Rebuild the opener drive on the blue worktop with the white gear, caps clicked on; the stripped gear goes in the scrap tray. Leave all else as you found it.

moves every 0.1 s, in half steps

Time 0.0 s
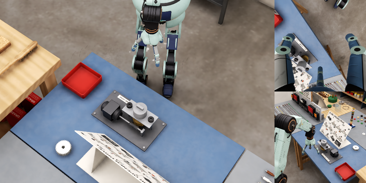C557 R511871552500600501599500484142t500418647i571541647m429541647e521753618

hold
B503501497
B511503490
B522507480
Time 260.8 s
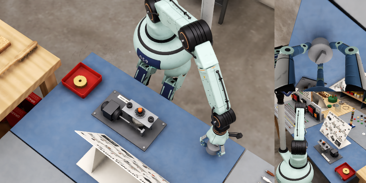C557 R582915451500600500439500420057t500464645i532518645m468519645e552792506

R499410502
R495400503
R487400506
R467412516
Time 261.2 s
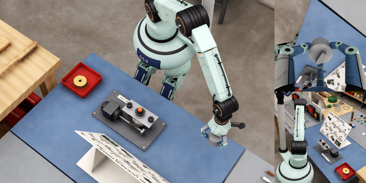C557 R581895452500600499439499420057t500464645i532518645m468519645e548779513

R444424523
R424446531
R411470538
R404488540
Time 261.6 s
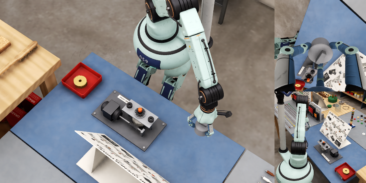C557 R563882460501600499439500420057t500464645i532518645m468519645e538766521

R404498541
R404500541
R404500541
R402500541
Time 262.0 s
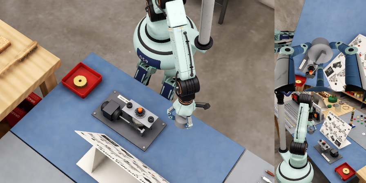C557 R542883469501600499439500420057t500464645i532518645m468519645e527759528

R402500541
R402498541501500503500
R403500543
R403500543
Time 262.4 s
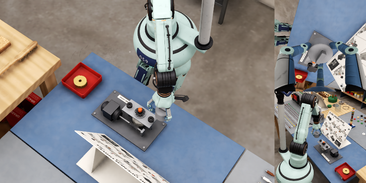C557 R521883479501600500440500420057t500464645i532518645m468519645e518755535

R404500541
R409500539
R416502535
R441512524
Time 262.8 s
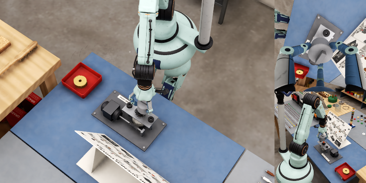C557 R503883487501600500439500420057t500464645i532518645m468519645e510752540

R463524515t500533485i458478475m542475474
R484536505
R496540501
R500538500
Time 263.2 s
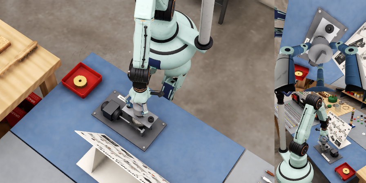C557 R499891488500600500439500420057t500464645i531518645m468519645e507755536

R502532501
R502520501
hold
hold
hold
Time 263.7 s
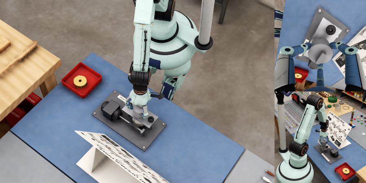C557 R500894488500600500439500420057t500464645i531518645m468519645e507757533

R502506501
R504512501
R502514501
R500512500
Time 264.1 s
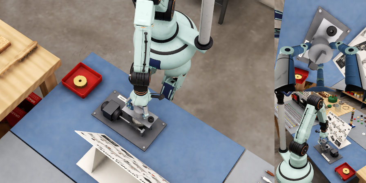C557 R500896488500600500439500420057t500464645i531518645m468519645e506759531

hold
R500506500
hold
hold
R498502499
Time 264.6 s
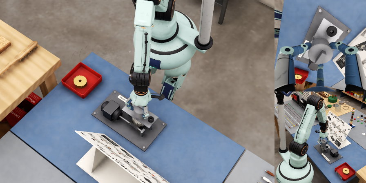C557 R500896488500600500439500420057t500464645i531518645m468519645e506759531

R498498499
R498502499
R498506499
R500506500
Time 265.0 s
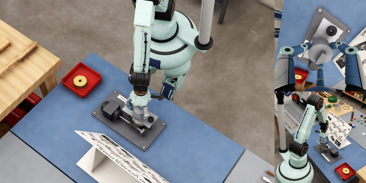C557 R500896488500600500439500420057t500464645i531518645m468519645e506759531

hold
hold
R497502501
R497498501
R497502501
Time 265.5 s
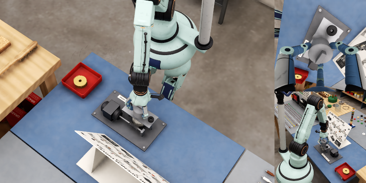C557 R500896488500600500439500420057t500464645i531518645m468519645e506759531

R500506500
R500506500
hold
hold
hold
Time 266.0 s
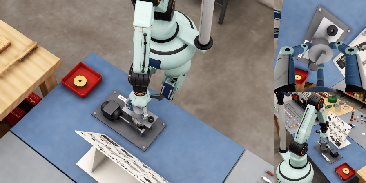C557 R500897488500600500439500420057t500464645i531518645m468519645e506759531

R500506500
R500512500
R500516500
R500522500
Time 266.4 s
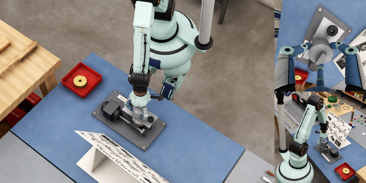C557 R500898488500600500439500420057t500465645i531519645m468519645e506759530

Rt500533485i459476474
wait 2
R500512500
R500504500
R500500500
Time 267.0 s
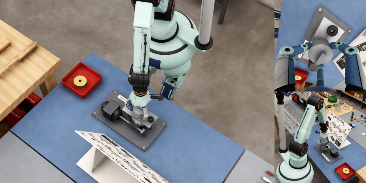C557 R500898489500600500439500420057t500465645i531518645m468519645e506759530

R500496500
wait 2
Rt500526490i467481483m534480483
Rt500509498i488493497m513493497
Rt500499500i501500500m499500500
Rt500497500i502501500m498501500
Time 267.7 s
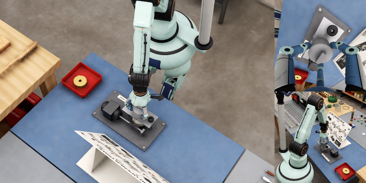C557 R500897488500600500439500420061t500462645i533519646m466520646e506759531

Rt500496500i504502500m496502500
Rt500491500i507504500m493504500
Rt500492501i507504501
Rm496502501
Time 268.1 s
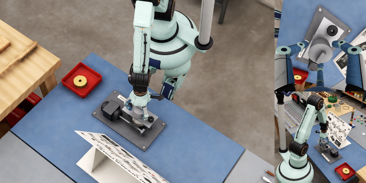C557 R500897488500600500439500420076t500454646i539523646m460523646e506759531

Rt500498501
hold
R500498500
R500482500
R500464500
